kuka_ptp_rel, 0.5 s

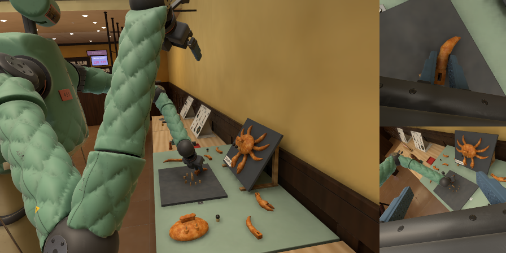R joints 41 43 1 133 -83 86 20, 586 -231 1520, 36 82 -45, 79 -52 -32, 110. L joints 72 43 -113 110 35 -89 -44, 686 266 905, 36 48 -80, 79 -62 -1, 21. Torso joints 911. Camera 527 -973 1469, 9 97 -24, 99 -11 -6

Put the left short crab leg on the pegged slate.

L: PTP_REL {A1 -0.73, A2 -0.41, A3 -0.10, A4 -0.84, A5 -0.51, A6 0.47, A7 0.22}
L: GRIP(18.5)
